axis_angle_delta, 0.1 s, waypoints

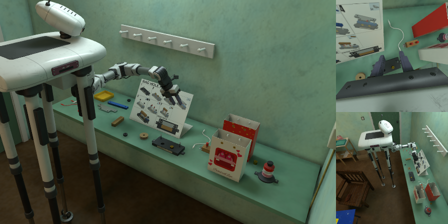R 610 -387 1029, 34 -35 -87, -5 -93 36, 40. Base. Camera -714 -1140 1834, 74 45 -50, 54 -84 4

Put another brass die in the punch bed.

position: -0.1 -0.1 0.0
base: 0.0 -5.5 0.1
